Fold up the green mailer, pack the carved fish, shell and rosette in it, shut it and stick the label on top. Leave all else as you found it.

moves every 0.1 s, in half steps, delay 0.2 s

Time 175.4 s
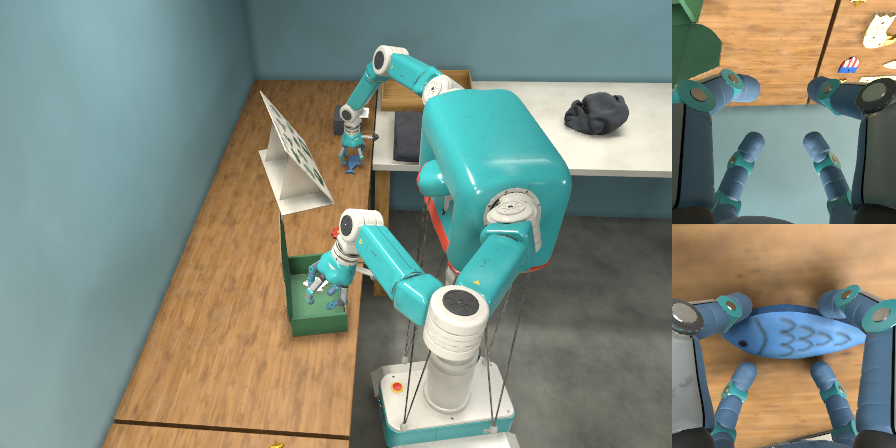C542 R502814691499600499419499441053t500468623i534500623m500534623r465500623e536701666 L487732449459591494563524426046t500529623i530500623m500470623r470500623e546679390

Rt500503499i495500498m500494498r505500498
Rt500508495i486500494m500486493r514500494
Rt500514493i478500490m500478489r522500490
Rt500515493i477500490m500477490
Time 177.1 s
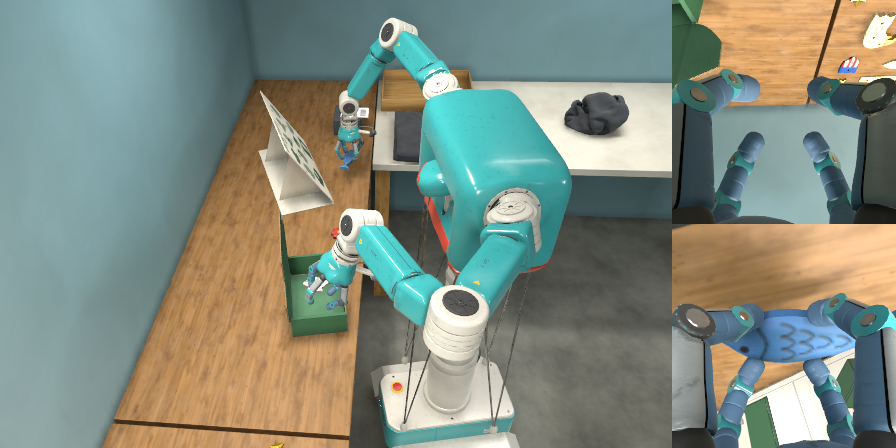C542 R499794666499600499410499457043t500473623i529500623m500529623r470500623e540680667 L487732449459591494563524427046t500529623i530500623m500470623r470500623e546679390

R486482382500526500500
R485482381500528500500
R487480380498528501500
R487480382497528499500e444506469
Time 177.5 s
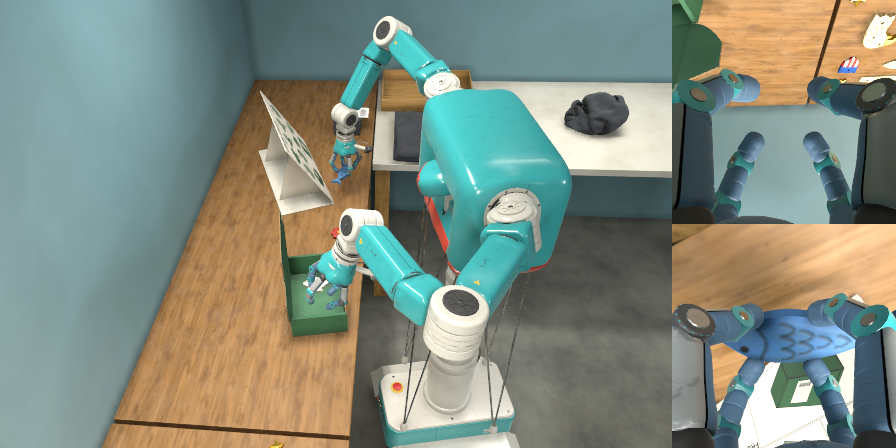C542 R496790639499600500403499475043t500473623i529500623m500529623r470500623e534679664 L487732449459591494563524426046t500529623i530500623m500470623r470500623e546679390

R488482384499526498500
R487482382500526500500
R487484380498528501500
R487490382498528501500
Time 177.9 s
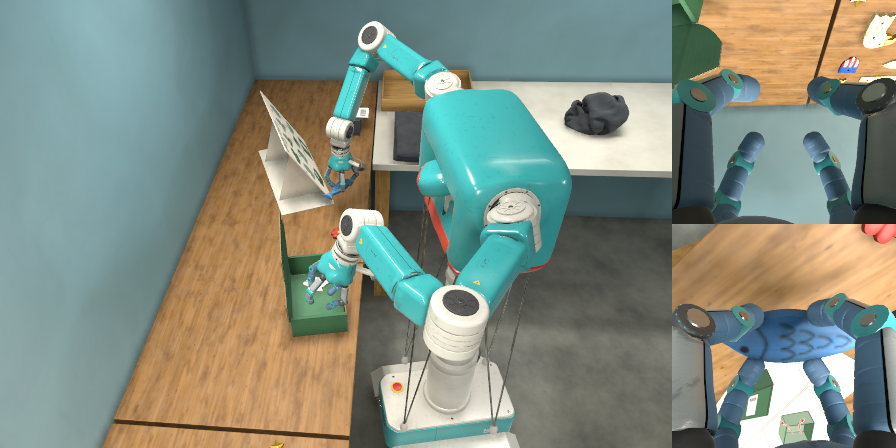C542 R493786613500600500400500494043t500473623i529500623m500529623r470500623e521681657 L487732449459591494563524427046t500529623i530500623m500470623r470500623e546679390

R487494382500526500500e427524429
R487498380500526500500e427522418
R485500381498528501500e435524417
R487500382498528501500e442530412
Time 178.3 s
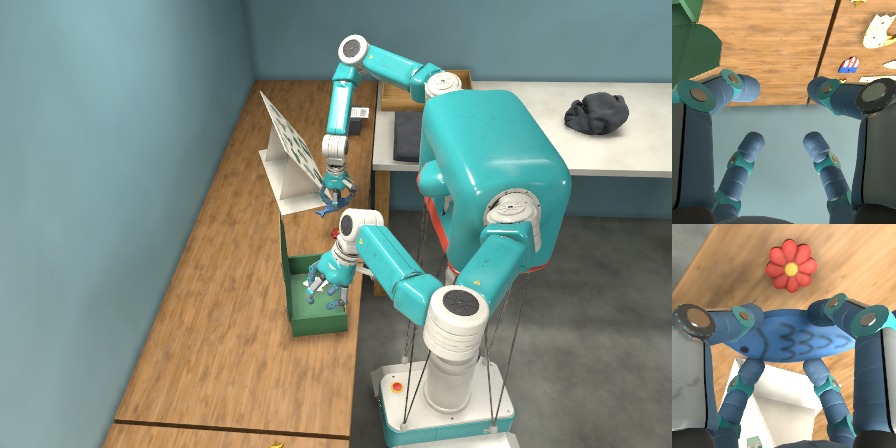C542 R490785586500600500401500514043t500473623i529500623m500529623r470500623e505686641 L487732449459591494563524427046t500529623i530500623m500470623r470500623e546679390

R489500381500526500500e451528408
R489500381500526500500e458528405
R487498380498526501500e467528399
R487498382498526501500e475524398
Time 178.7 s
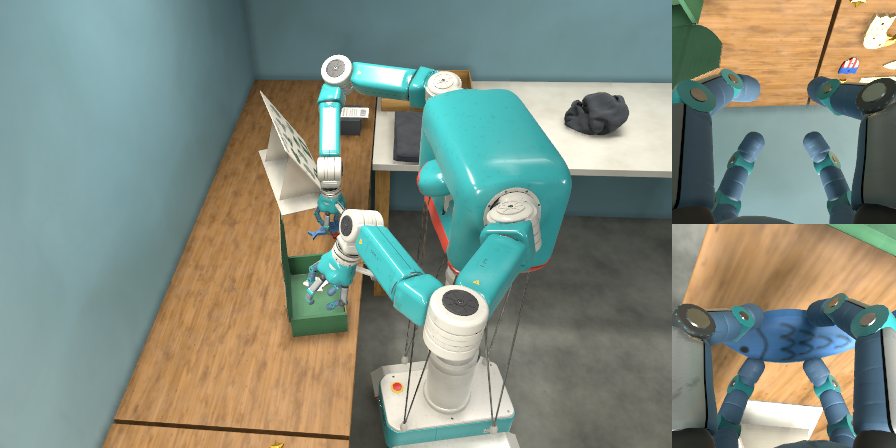C542 R487786560500600499406500534043t500473623i529500623m500529623r470500623e494692621 L486732449459591494563524426046t500529623i530500623m500470623r470500623e546680390

R486498382498526501500
R487500382500526500500
R487500382500526500500
R489500390498524501500
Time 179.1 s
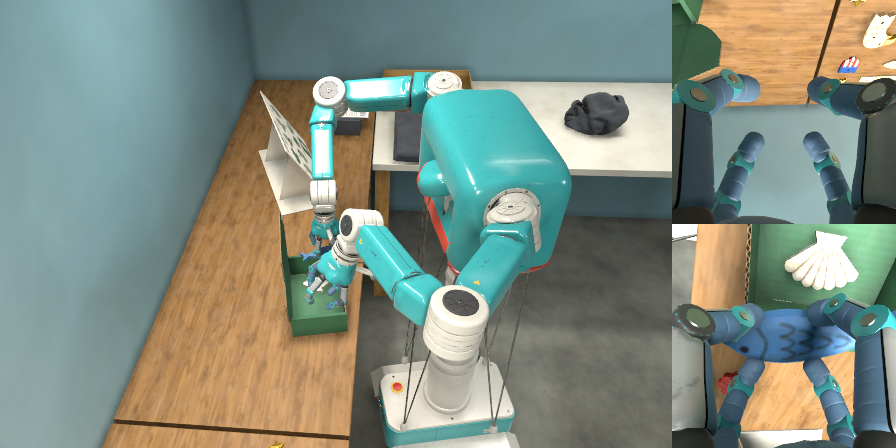C542 R484786533500600499415501553043t500473623i529500623m500529623r470500623e489698597 L487732449459591494563524427046t500529623i530500623m500470623r470500623e546679390

R496498432498514501500
hold
hold
hold
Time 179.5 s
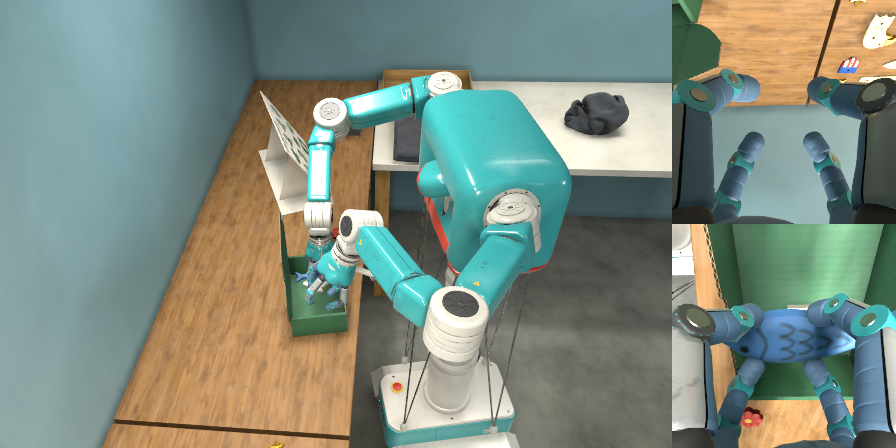C542 R482786518500600499422501562043t500473623i529500623m500529623r470500623e491702584 L487732448459591494563524427046t500529623i530500623m500470623r470500623e546679390

R491526499
R483554501e508534484
R487568501
R492568501501500502500
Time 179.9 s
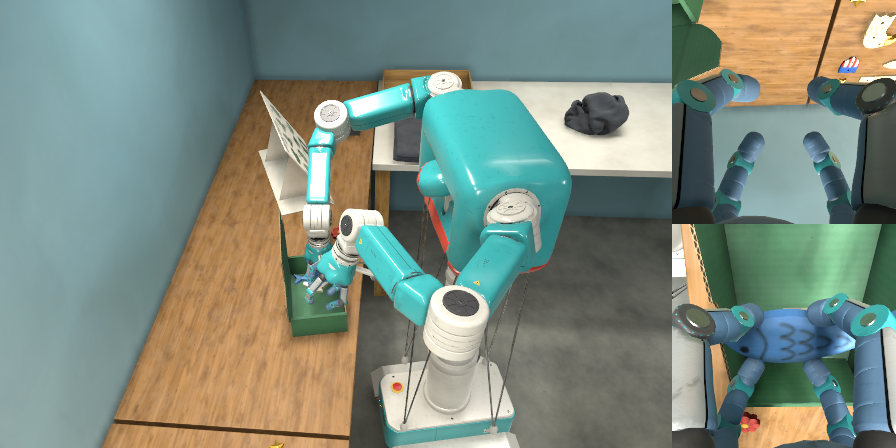C542 R480793518500600499421501562043t500473623i529500623m500529623r470500623e491706582 L487732449459591494563524427046t500529623i530500623m500470623r470500623e546679390

R499568503
R501562502
R502548499
R502532499
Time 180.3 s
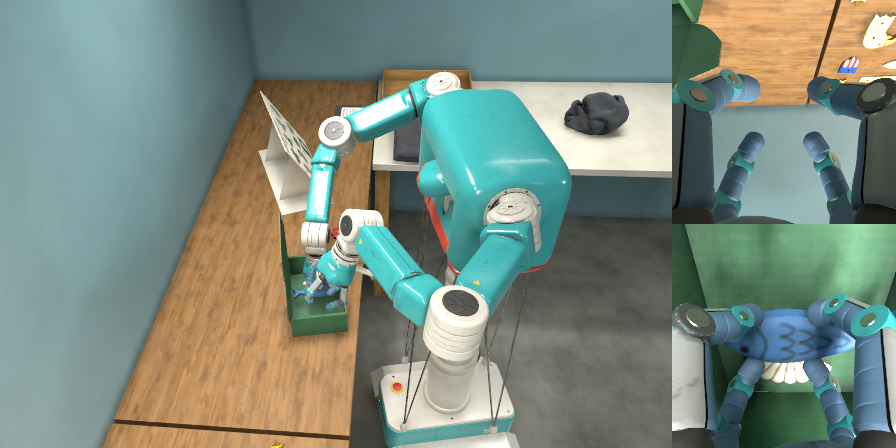C542 R479808518500600499421500562043t500473623i529500623m500529623r470500623e495717579 L487732449459591494563524427046t500529623i530500623m500470623r470500623e546679390

R501514502
R503502501
hold
hold
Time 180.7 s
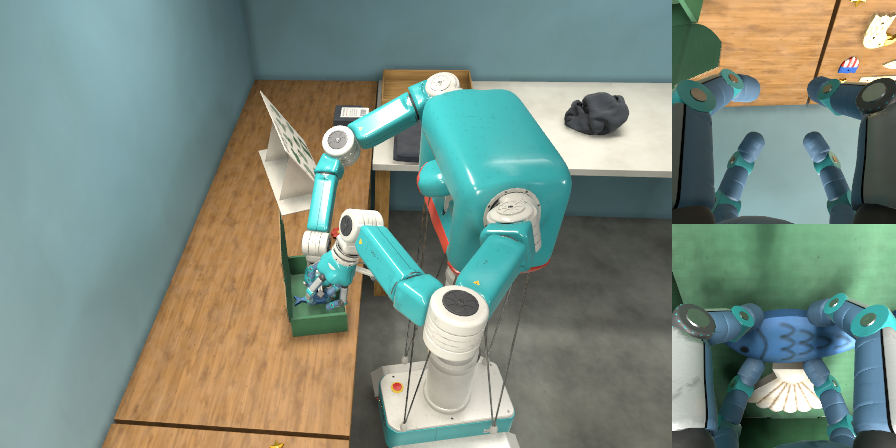C542 R479813518500600499422500562043t500473623i529500623m500529623r470500623e497720577 L487732449459591494563524426046t500529623i530500623m500470623r470500623e546679390

hold
R500496500t500510496i483500493m500483494r517500494
R500492500t500503499i494500499m500494499r506500499
R500478500t500499500i501500500m500501500r499500500
R503462501t500498500i502500500m500502500r498500500e486472504
R503442501t500497500i503500500m500503500r497500500e481456512
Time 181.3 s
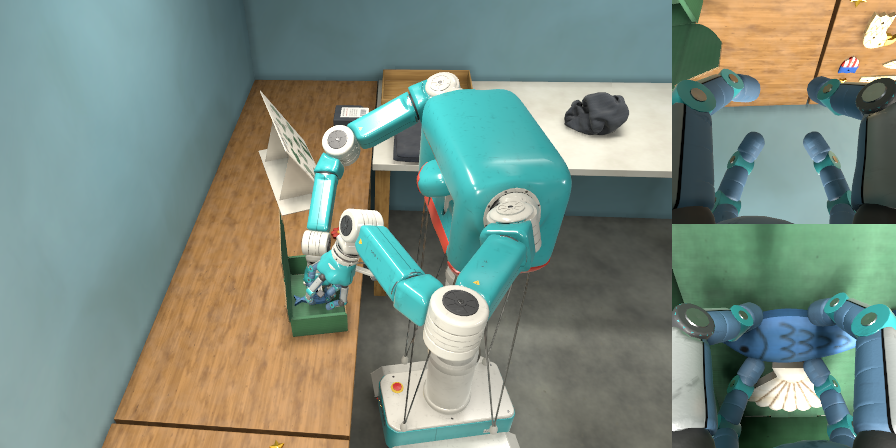C542 R479811518500600499421500562045t500472623i530500624m500531624r469500623e496719578 L486732449459591494563524426046t500529623i530500623m500470623r470500623e546679390

R505424502t500496500i504500500m500503500r496500500e480448519
R509414507t500488500i512500499m500512499r489500499e480442526
R515414515500502500500t500481500i518500499m500519499r482500499e482440534
R520432544499508498500t500483500i516500500m500516500r484500500e484450554
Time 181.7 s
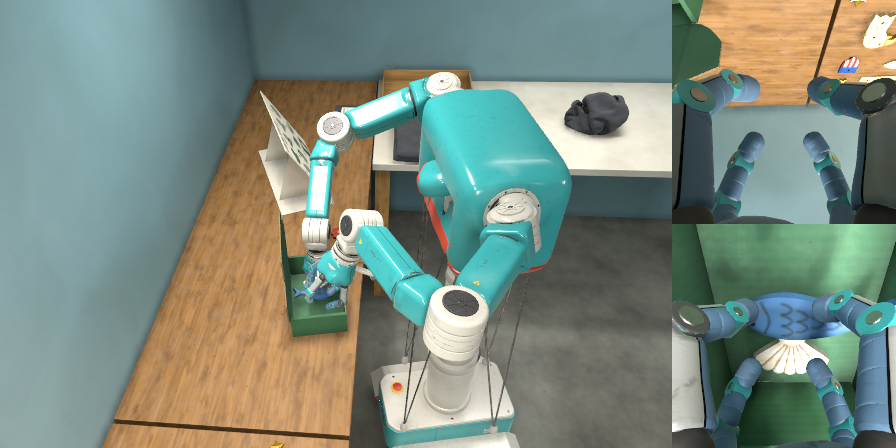C542 R480796519499600499421500562056t500466623i536500623m500536623r464500623e492708582 L486732449459591494563524427046t500529623i530500623m500470623r470500623e546679390

R521454571501512497500t500489500m500510500e488456576
R518474596500514500500
R518488612500516500500
R517494619502518499500
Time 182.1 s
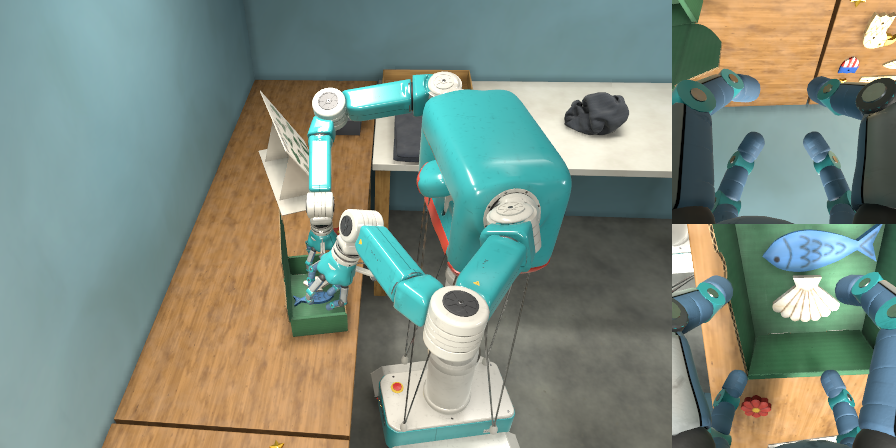C542 R484785533499600499426500568088t500449623i551500623m500551623r449500623e489698598 L486732449459591494563524426046t500529623i530500623m500470623r470500623e546679390

R516498617502518499500
R516506617500518500500e527484597
R518514616500518500500
R517522612500518500500
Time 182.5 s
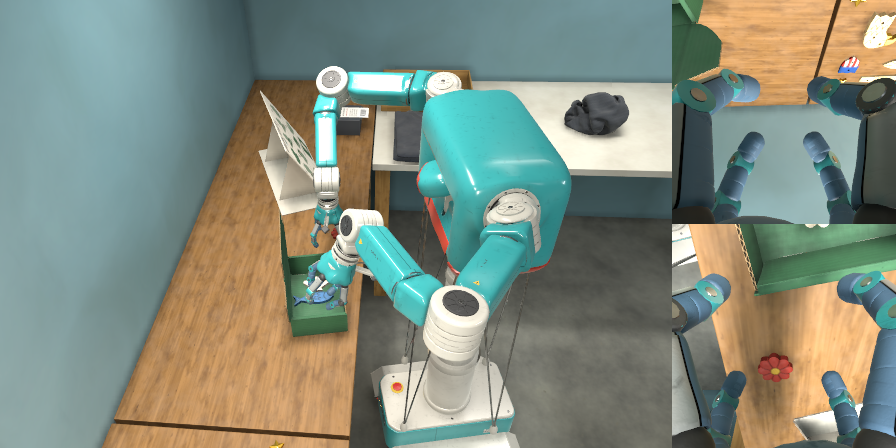C542 R487785559499600499437500577089t500449623i551500623m500551623r449500623e494694621 L486732449459591494563524427046t500529623i530500623m500470623r470500623e546679390

R514530602500516500500
R509520563500510500500
hold
R500498500
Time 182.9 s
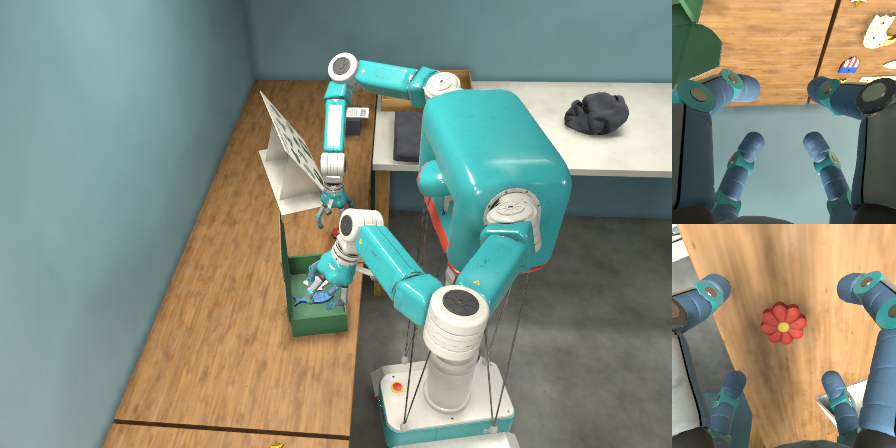C542 R490791580499600499446501584089t500449623i551500623m500551623r449500623e502694638 L487732449459591494563524426046t500529623i530500623m500470623r470500623e546679390

hold
R502502504
R507522523
R512544540e510516513
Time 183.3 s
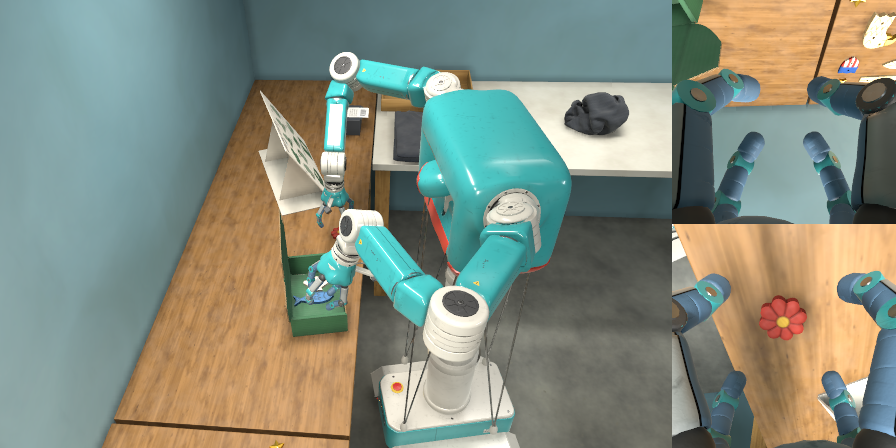C542 R490791580499600499446500584089t500449623i551500623m500551623r449500623e502695638 L486732449459591494563524426046t500529623i530500623m500470623r470500623e546679390

R511556543e512528512
R508556534e510534509
R507552521
R506548508
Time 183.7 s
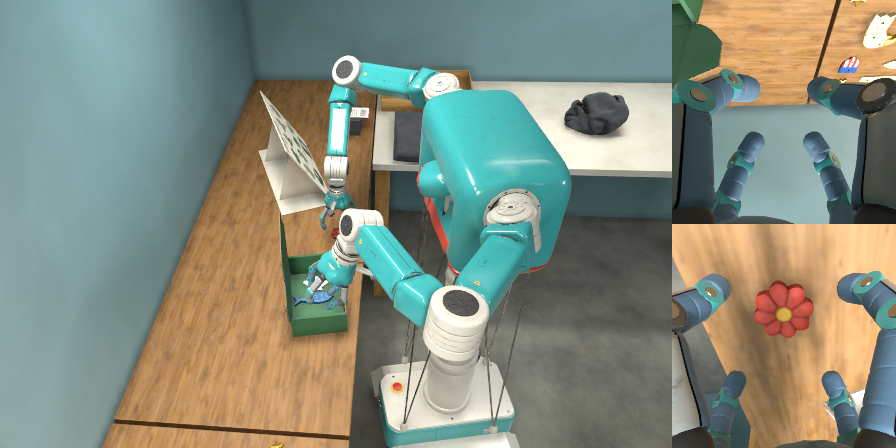C542 R492803588499600499446500584089t500449623i551500623m500551623r449500623e505700641 L486732449459591494563524426046t500529623i530500623m500470623r470500623e546679390

R503542503
R501534502
R500518500
hold
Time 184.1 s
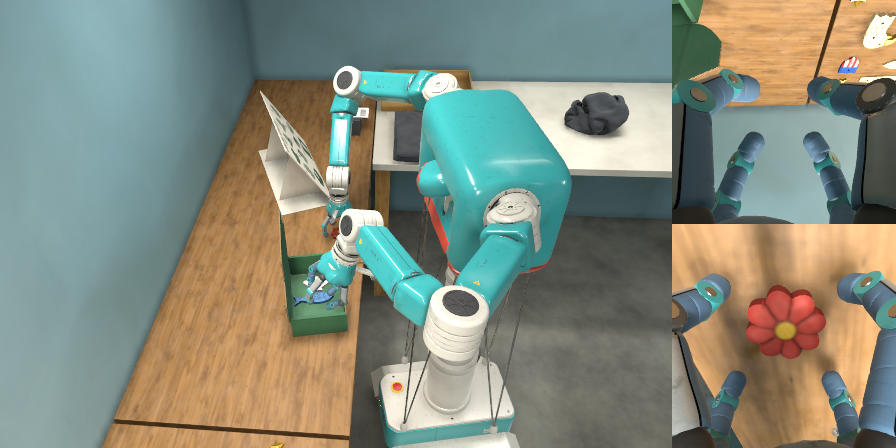C542 R492813589499600499446501584089t500449623i551500623m500551623r449500623e505707639 L487732449459591494563524427046t500529623i530500623m500470623r470500623e546679390

hold
hold
Rt500510500i492500500m500492500r508500500
Rt500513500i489500500m500488500r512500500
Rt500512500i489500500m500488500r512500500
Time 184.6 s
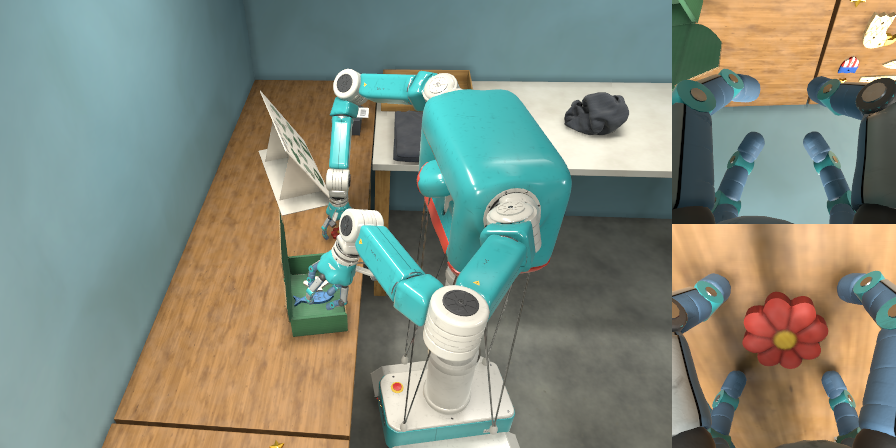C542 R492814589499600499446501584086t500451623i550500623m500550623r450500623e505708639 L487732449459591494563524426046t500529623i530500623m500470623r470500623e546679390

Rt500511500i488500500m500488500r512500500
Rt500512500i488500500m500488500r512500500
Rt500512500i488500500m500488500r512500500
Rt500513500i487500500m500488500r513500500
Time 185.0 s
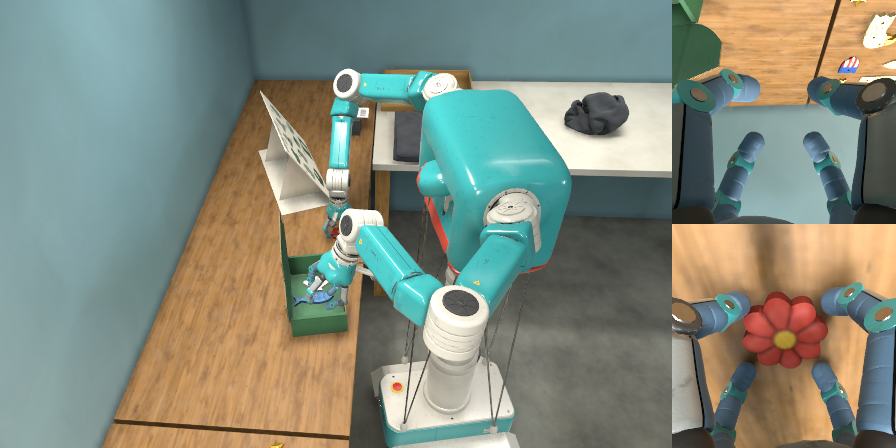C542 R492814589499600499446500584055t500467623i536500624m500535623r464500624e505708639 L487732449459591494563524426046t500529623i530500623m500470623r470500623e546679390

Rt500506500i487500500m500490500r513500500
Rt500504498i495500498m500494498r506500498
Rt500510495i487500494m500485494r514500494
Rt500516492i479500489m500478489r521500489
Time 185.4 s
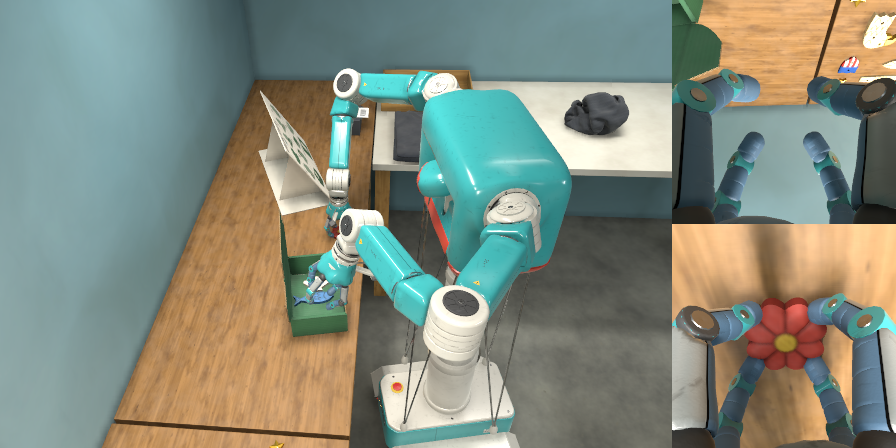C542 R492813589499600499446500584045t500472625i529500625m500530625r471500625e505708639 L487732449459591494563524426046t500529623i530500623m500470623r470500623e546679390

Rt500517493r522500490
Rm500479491
Rt500516494i480500492m500480492r520500491
hold
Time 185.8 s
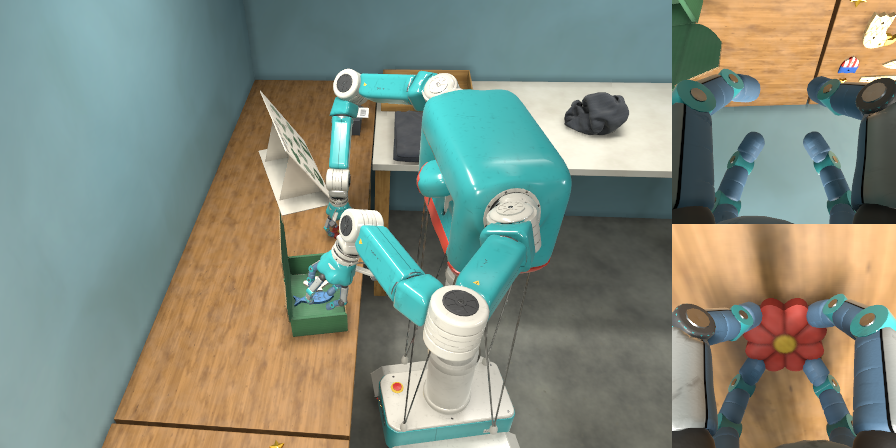C542 R492814589499600499446500584043t500472623i528500623m500528623r472500623e505708639 L487732449459591494563524427046t500529623i530500623m500470623r470500623e546679390

hold
R503470501
R500442500
R497424499503494501500e498442512
R496416495503484503500
R489414489506466504500
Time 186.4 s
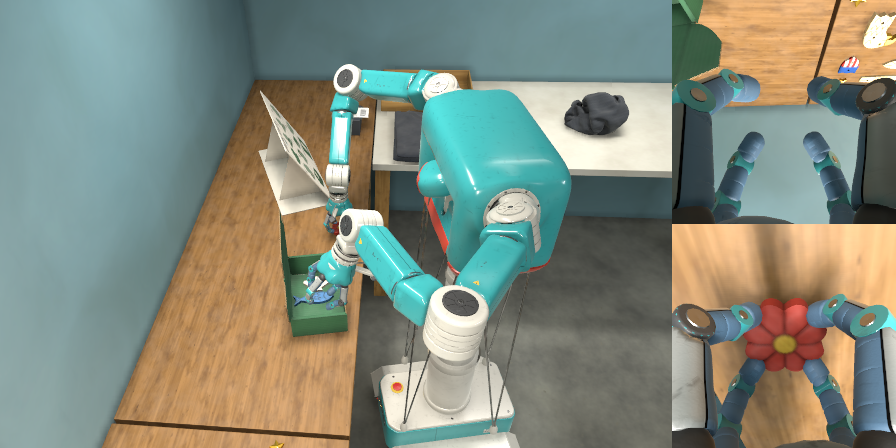C542 R492806589499600499446500584043t500472623i528500623m500528623r472500623e505700641 L487732449459591494563524426046t500529623i530500623m500470623r470500623e546679390

R483418485511450506500
R480420482513442510500
R477422481513438510500e490440482
R477424481515434509500i480499492r520499491
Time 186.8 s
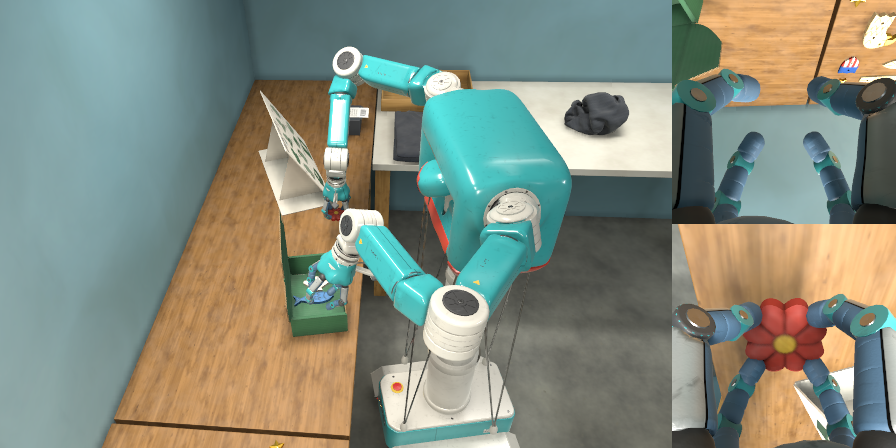C542 R489787587494600504423492564043t500472623i528500623m500528623r472500623e504688640 L487732449459591494563524427046t500529623i530500623m500470623r470500623e546679390

R477424481515434509500i480499492r520499491
R478424483514434512500i480499492r520499491
R478422483514434512500t500516493i480498492r520498491
R477422481513434510500i480498492r520498491e511444489
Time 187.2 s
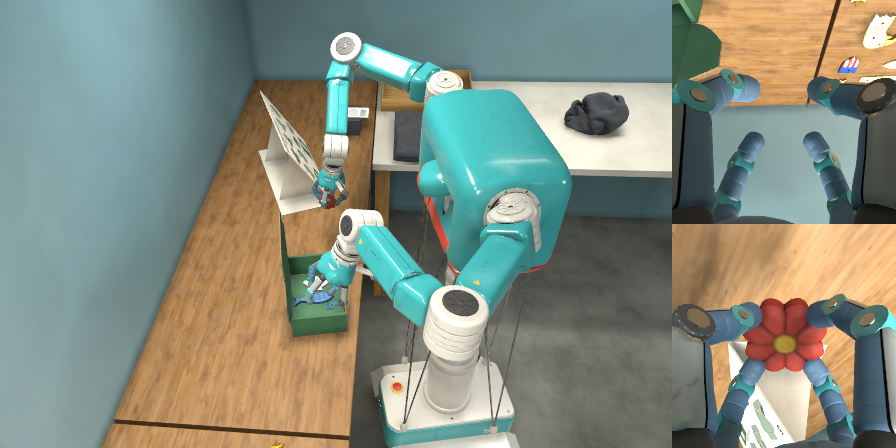C542 R483771583482598509404481518043t500472623i528500623m500528623r472500623e503675637 L486732449459591494563524427046t500529623i530500623m500470623r470500623e546679390

R475424482515434509500i480498492r520498491
R476424484515434511500i480498492r520498491
R476422484513434510500i480498492r520498492
R478422483513434510500i480498492r520498492
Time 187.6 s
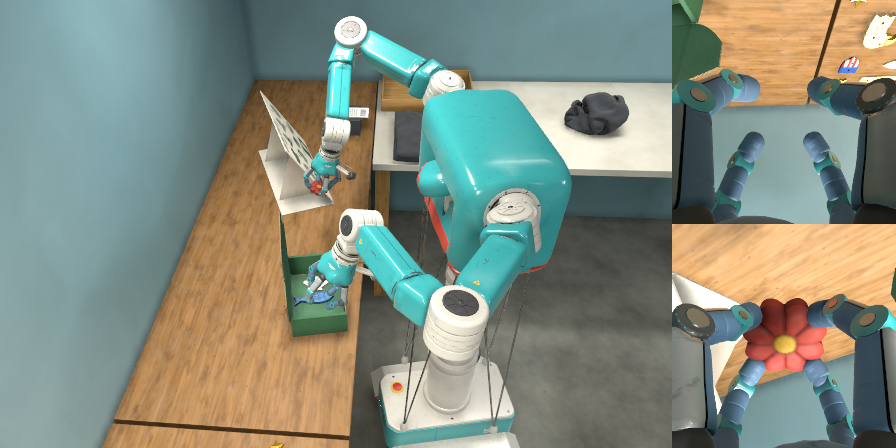C542 R477754579470595507409474467043t500472623i528500623m500528623r472500623e507664636 L487732449459591494563524427046t500529623i530500623m500470623r470500623e546679390

R478424483514434512500i480498492r520498492
R478424483515434511500i480498492r520498492e528464510
R479428485515438509500i480498492r520498492e527464508
R487454490507462506500i480498492m499480492r520498492e516482506
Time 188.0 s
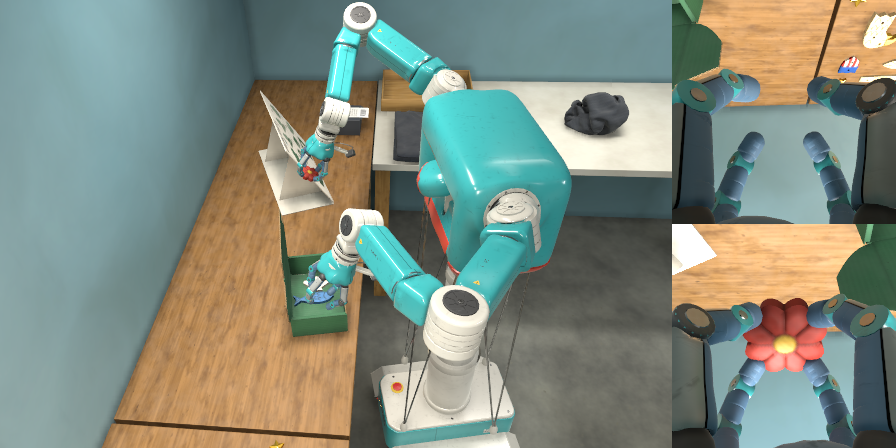C542 R472738576460592499440473425043t500472623i528500623m500528623r472500623e513655639 L487732449459591494563524427046t500529623i530500623m500470623r470500623e546679390

R497484497503486503500i480498492m499480492r520498491
Ri481497492m499480492r520497491
R500500500500500500500i481497492m499480492r520497492
Ri480497492m499480492r520497492
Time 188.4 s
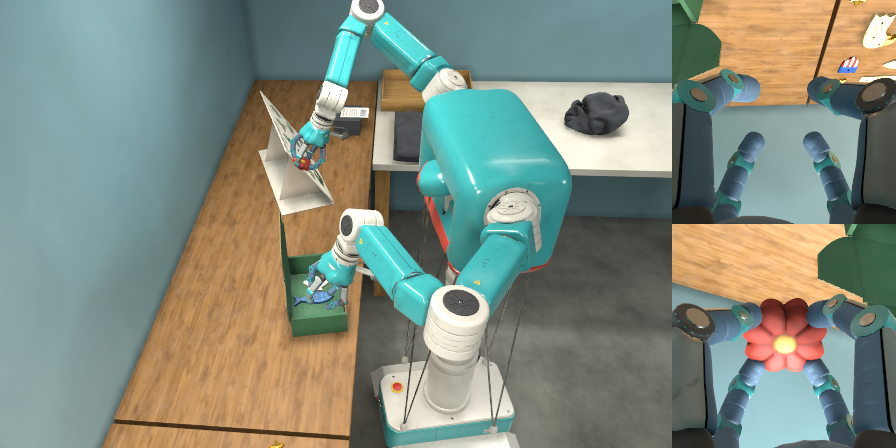C542 R469730574458590494461476411043t500472623i528500623m500528623r472500623e515653640 L487732449459591494563524427046t500529623i530500623m500470623r470500623e546679390

R503496501i480497492m499480492r520497492e503504501 Le500502500
R503494501i480497492m499480492r520497492e505508502 L503494501e502506499
Ri481497492m499480492r520497492e508512503 Le503512501
Ri481497492m499480492r520497492e510516504 L502496499e503514501
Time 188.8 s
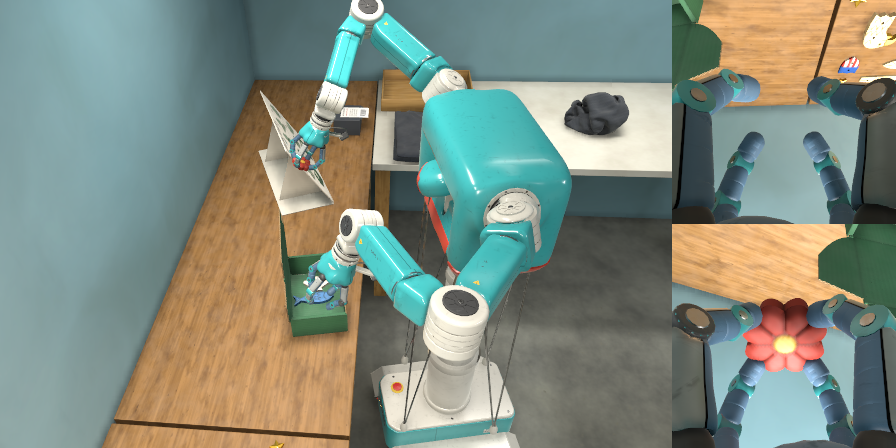C542 R469730574458590494460475412043t500472623i528500623m500528623r472500623e515654640 L487732449459591494563524426046t500529623i530500623m500470623r470500623e546680390

Ri480497492m499480492r520497492e512522504 Le503518501
Ri480497492m499480492r520497492e512524504 Le503520501
Ri480497492m499480492r520497492e512526504 Le503520501
Ri481497492m499480492r520497492e512526504 Le503520503
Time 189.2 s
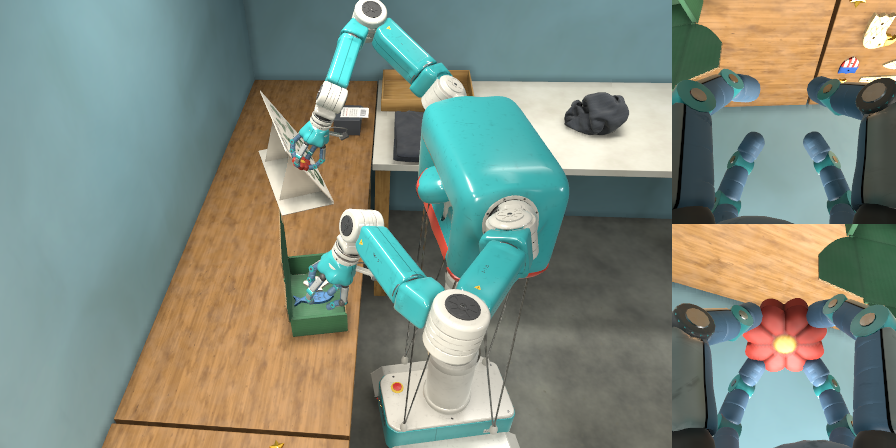C542 R469730574458590494460475412043t500472623i528500623m500528623r472500623e518658641 L487732449459591494563524426046t500529623i530500623m500470623r470500623e547684390

Ri481496492m499480492r520497492e512524502 L502498499e503520501
R502498499i481496492m499480492r520496492e509522501 Le501518502
Ri481496492m499480492r520496492e505518502 Le501514502
Ri481496492m499480492r520496492 L503498501
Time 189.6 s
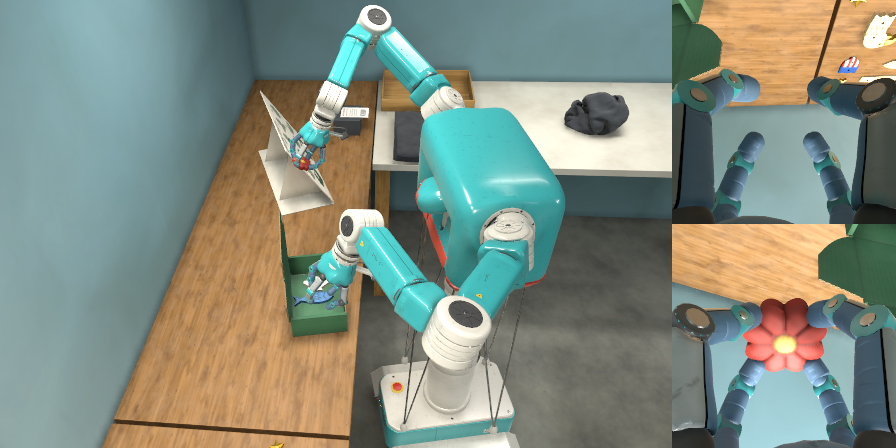C542 R469730574458590494460475412043t500472623i528500623m500528623r472500623e520664641 L487732449459591494563524427046t500529623i530500623m500470623r470500623e548688391

Ri481496493m499481493r520496492e503506501 Le500506500
Ri481496493m499481493r520496492
Ri481496493m499481493r520496492
Ri480496492m499481493r520496492 L500498500
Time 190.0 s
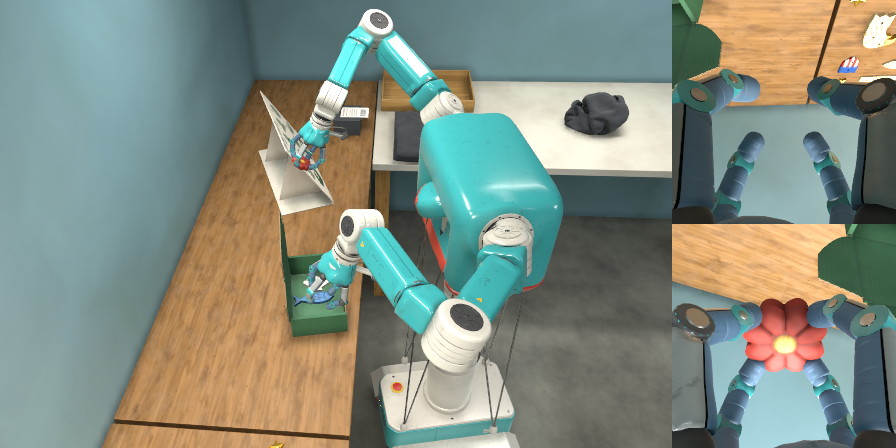C542 R469730574458590494460475412043t500472623i528500623m500528623r472500623e521665641 L487732449459591494564524427046t500529623i530500623m500470623r470500623e548689391

Ri480496492m499481493r520496492
R502500499i480496492m499481493r520496492
R506522474503484497500i480496492m499481493r520496492
R512550436510464492500i480496492m499481493r520496492
R516566413512454488500i481496492m499481493r520496492
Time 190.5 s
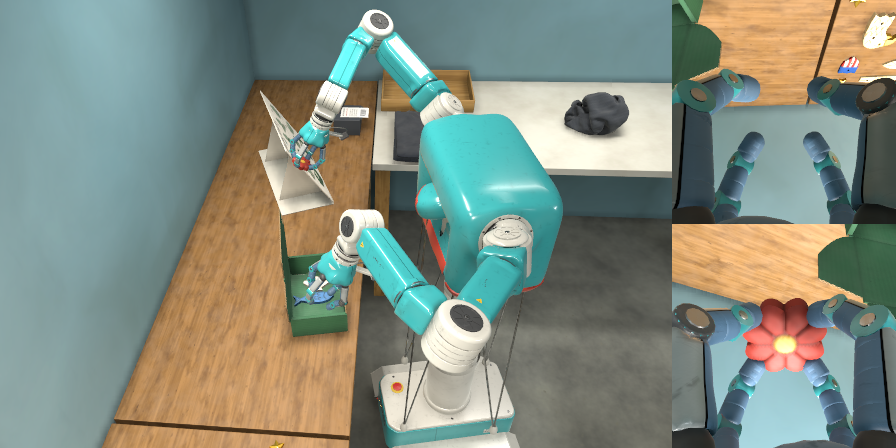C542 R469731573458591493462476411043t500472623i528500623m500529623r472500623e519666640 L487732449459591494564524427046t500529623i530500623m500470623r470500623e548689391

R515572407512450488500i481496492m499481493r520496492e434514419
R518572408512448488500i481496492m499481493r520496492e439520415
R520570412512450488500i481496492m499481493r520496492e442532412
R520570412512450488500i481496492m499481493r520496492e447540409
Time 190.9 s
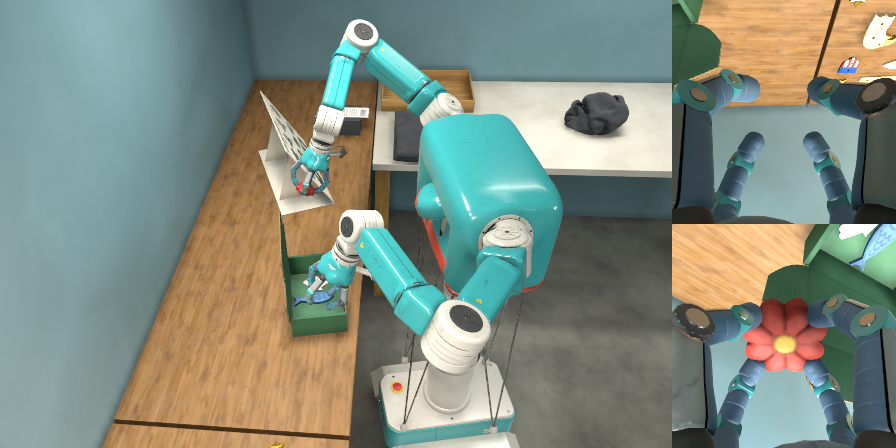C542 R473746554469595489494487401043t500472623i528500623m500529623r472500623e505669623 L486732449459591494564524427046t500529623i530500623m500470623r470500623e548689391

R517568411512450488500i481496492m499481493r520496492e453548407
R517570411512450488500i481496492m499481493r520496492e460554404
R517570411511450489500i481496492m499481493r520496492e468562403
R519570410511450489500i481496492m499481493r520496492e478566401
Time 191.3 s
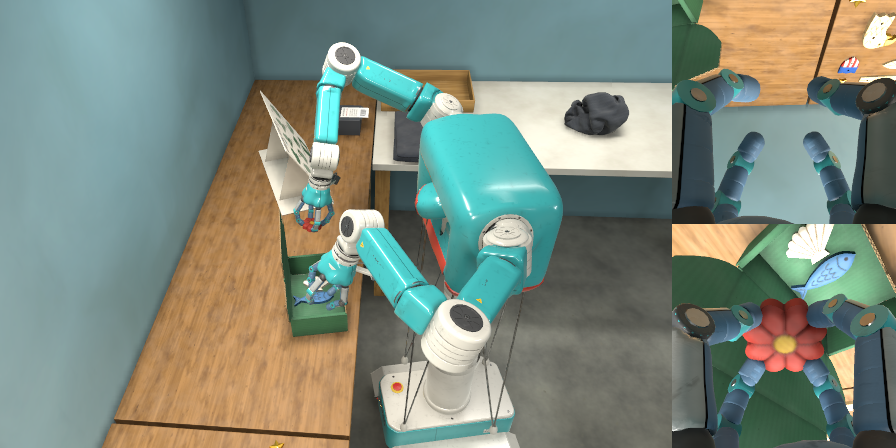C542 R477762534483598490531495405043t500472623i528500623m500529623r472500623e494679602 L486732449459591494564524427046t500529623i530500623m500470623r470500623e548689391

R519570410512450488500i481496492m499481493r520496492e488570399
R517568411512450488500i481496492m499481493r520496492
R517568411511450489500i481495492m499481493r520496492
R513548438508464492500i481495492m499481493r520495492
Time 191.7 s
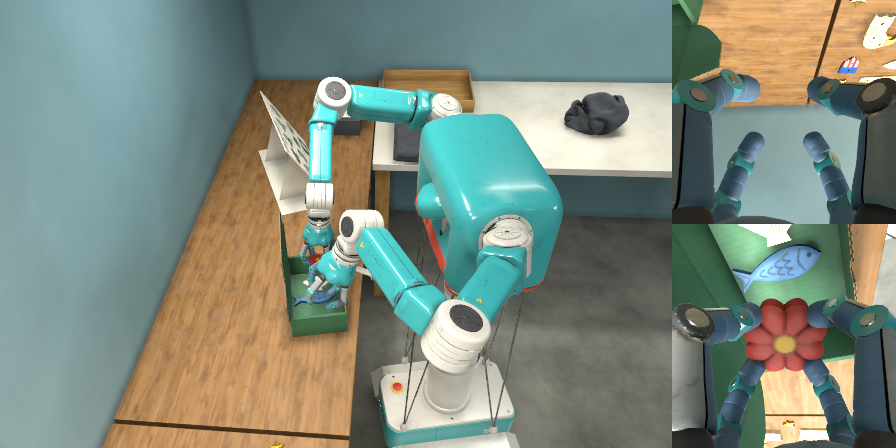C542 R481778514496600495564499423043t500472623i528500623m500529623r472500623e491695579 L486732449459591494563524427046t500529623i530500623m500470623r470500623e548689391

R507518475i481495492m499481493r520495492
Ri481495492m499482493r520495492
Ri481495492m499482493r520495492
Ri481495492m499482493r520495492
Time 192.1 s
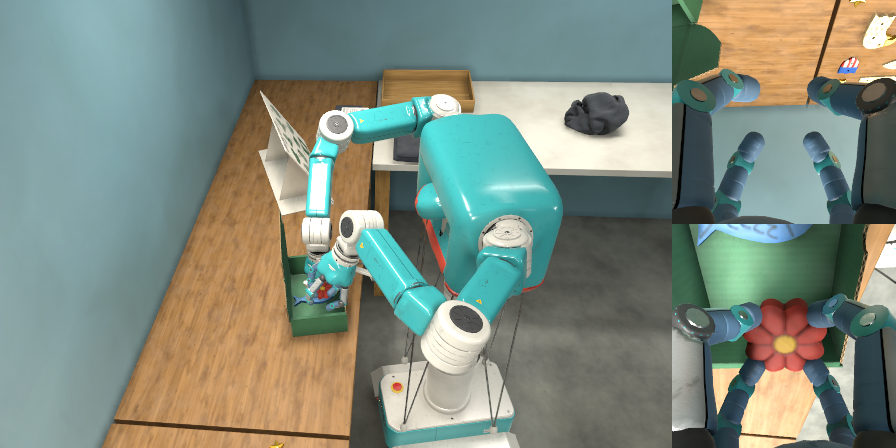C542 R483787503501600499579499438043t500472623i528500623m500529623r472500623e493704569 L486732449459591494564524427046t500529623i530500623m500470623r470500623e548689391

Ri481495492m499482493r520495492
R498502501i481495492m499482493r520495492
R491522499i481495492m499482493r520495492
R488544496i481495492m499482493r520495492
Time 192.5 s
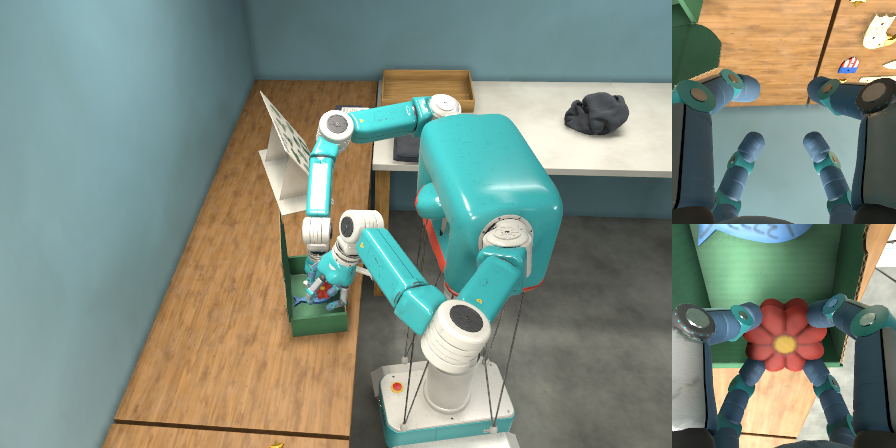C542 R483787504501600499578499438043t500473623i528500623m500529623r472500623e493704569 L486732449459591494564524427046t500529623i530500623m500470623r470500623e548689391

R488552496i481495492m499482493r520495492e506538482
R493554499i481495492m499482493r520495492
R497556499i481495492m499482493r520495492
R500556500i481495492m499482493r520495492
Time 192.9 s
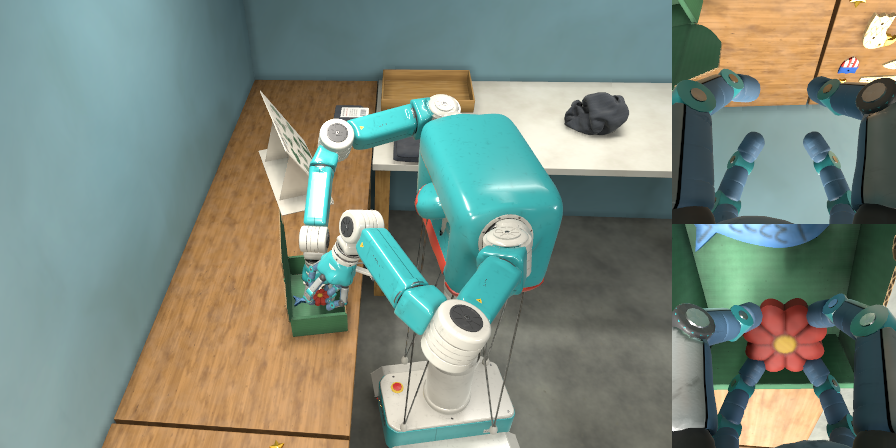C542 R480797503501600499578498438043t500473623i528500623m500529623r472500623e494712566 L486732449459591494564524427046t500529623i530500623m500470623r470500623e548689391

R503550501i481495492m499482493r520495492
R502540499i481495492m499482493r520495492
R502530499i481495492m499482493r520495491
R501520502i481495492m499482493r520495491
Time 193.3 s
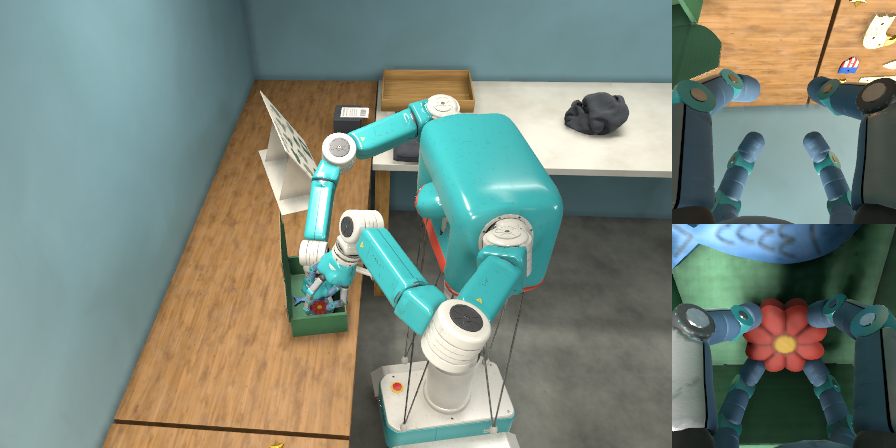C542 R480809503501600499578498438043t500473623i528500623m500529623r472500623e496721564 L486732449459591494564524427046t500529623i530500623m500470623r470500623e548689391

R501508502i481495492m499482493r520495492
Ri481495492m499482493r520495492
Ri481495492m499482494r520495492
Ri481495492m499482494r520495492
